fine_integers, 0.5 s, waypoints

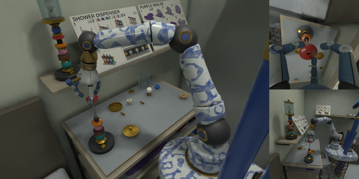R 509 252 314, 18 14 -97, 94 -31 13, 51, tips 0 -37 141, 24 13 138, -31 18 141. Base. Camera -98 485 734, 65 -54 -54, -66 -75 -5
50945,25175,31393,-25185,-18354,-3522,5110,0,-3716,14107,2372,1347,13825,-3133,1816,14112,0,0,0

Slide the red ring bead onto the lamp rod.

50864,25294,27579,-25090,-18447,-3387,3591,0,-3066,13914,2383,1346,13818,-2601,1036,13883,8,-5,-2
